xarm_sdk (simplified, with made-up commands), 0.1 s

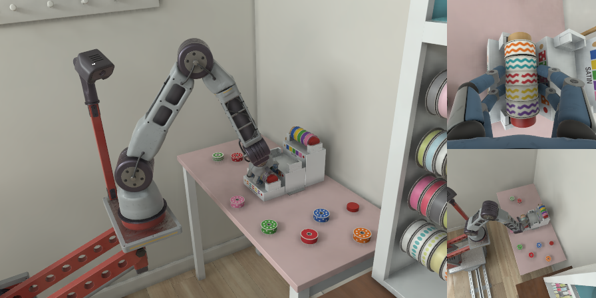R 798 -18 80, 43 51 -75, 87 -2 48, 50, tips 19 -33 146, 18 33 146, -18 34 146, -18 -33 147. Base. Camera 84 -1174 856, 38 81 -44, 89 -45 -6
arm.set_servo_cartesian([798.2, -17.9, 80.3, 147.0, -27.0, 104.9])
arm.set_gripper_position(340)
arm.move_thumb(19.0, -33.3, 146.3)
arm.move_index(18.4, 33.1, 146.3)
arm.move_middle(-18.4, 33.8, 146.2)
arm.move_ring(-18.4, -33.1, 146.8)
base.move(0.0, 0.0, 0.0)

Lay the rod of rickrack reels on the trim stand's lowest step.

arm.set_servo_cartesian([797.7, -18.8, 82.4, 147.0, -27.1, 104.9])
arm.set_gripper_position(343)
arm.move_thumb(19.0, -33.6, 146.2)
arm.move_index(18.4, 34.2, 146.3)
arm.move_middle(-18.4, 33.8, 145.2)
arm.move_ring(-18.4, -32.5, 146.2)
